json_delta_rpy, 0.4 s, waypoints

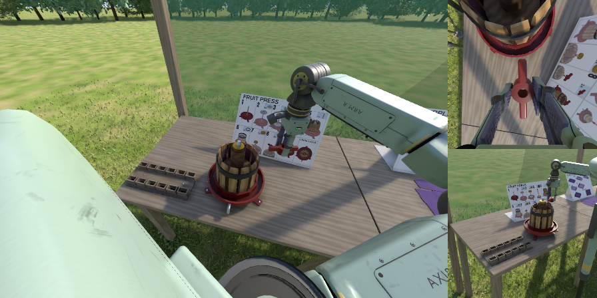R 673 129 968, 1 0 -100, 79 61 0, 36. Base. Camera 220 51 1351, 56 45 -69, 62 -78 0

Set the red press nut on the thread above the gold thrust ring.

{"arm": {"position": {"x": -88.2, "y": 85.0, "z": 94.2}, "rotation": {"roll": 0.1, "pitch": 0.2, "yaw": 0.0}, "grip": 0.25}}
